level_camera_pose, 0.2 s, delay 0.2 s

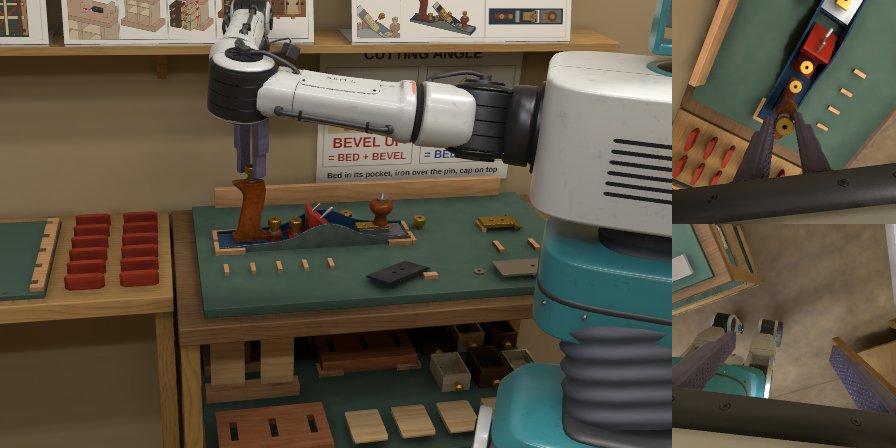R 682 380 1104, 0 100 0, 96 0 -27, 128. L -127 517 1330, 0 100 0, 77 0 -64, 27. Base. Camera 682, 2 42 91, 100 -4 0
R670595526500600500596500473128 L468629583500600500577500436027 B500500500

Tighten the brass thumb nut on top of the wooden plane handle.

R671595526 L468629583500600500597500525027
